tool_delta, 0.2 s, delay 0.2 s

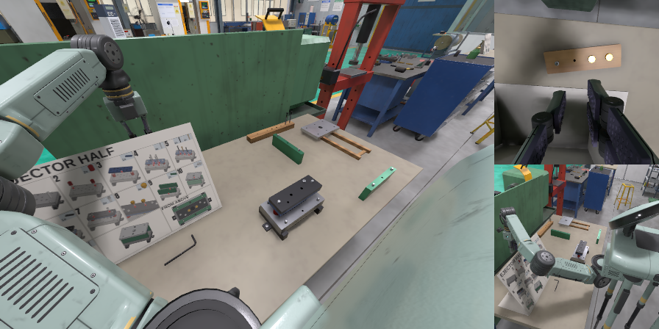R -340 311 455, 1 100 0, 79 -1 62, 23. Base. Camera 505, 0 67 74, 100 0 0

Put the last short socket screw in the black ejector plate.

R518458567501501487500 B500500500
